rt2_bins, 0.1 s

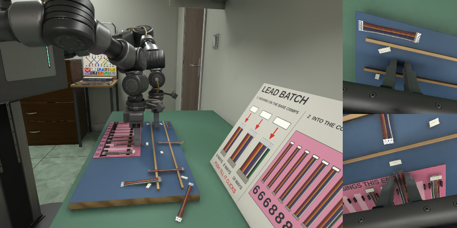R 514 8 35, 0 0 -100, 31 -95 0, 23. L 535 206 34, 0 0 -100, 30 -95 0, 15. Camera 750 -638 339, -16 95 -28, 98 18 2

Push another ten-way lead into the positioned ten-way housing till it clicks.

0 128 128 128 128 128 128 255 128 128 128 128 128 128 220
